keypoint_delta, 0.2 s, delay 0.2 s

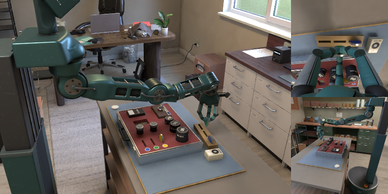R 298 763 1266, 0 100 0, -31 0 -95, 4, tips 0 -8 150, 7 4 150, -12 7 151. Base. Camera 885, -1 45 89, 100 1 0

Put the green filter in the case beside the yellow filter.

R500466500497501495500501504t500511494i485492490m520489488 B500500500
